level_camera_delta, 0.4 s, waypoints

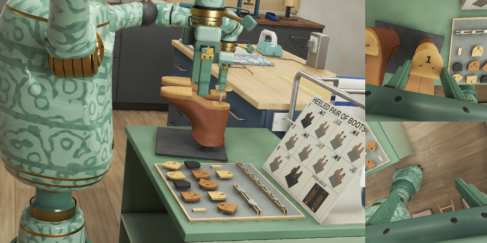R 63 270 1214, 0 100 0, 8 0 -100, 110. L 179 452 2024, -1 100 0, 1 0 -100, 57. Base. Camera 702, 3 28 96, 99 -10 0

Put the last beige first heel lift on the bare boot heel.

R500500500 L499504499500500500490 B500500500
